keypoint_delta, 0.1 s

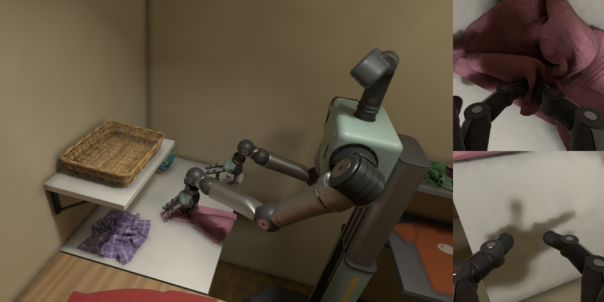R 104 921 1170, -32 94 8, -92 -33 21, 31, tips 0 -25 145, 23 102 129, 0 23 147, -23 102 129. L -63 997 1020, -15 98 12, 96 11 24, 0, tips 0 12 144, 23 -89 140, 0 -6 146, -23 -81 143. Base. Camera 1833, 7 53 84, 99 -13 0

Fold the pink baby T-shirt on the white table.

R500500500504501499496498501t500500500i500499500m500500500r500500500 L500500500523503506476497494t500513500i500488491m500482500r500485491 B500500500
